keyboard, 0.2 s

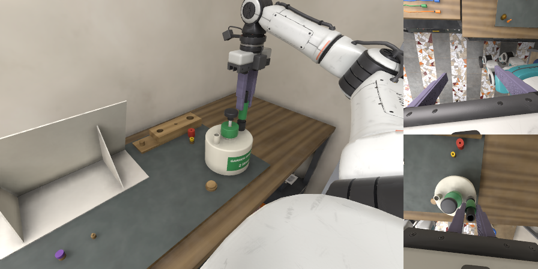R 137 284 576, 0 100 0, 80 0 61, 26. L -337 133 -254, 0 100 0, 62 0 78, 128. Base. Head -51 35. Camera 505, 0 57 82, 100 0 0

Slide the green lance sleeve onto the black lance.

R> f9 x4
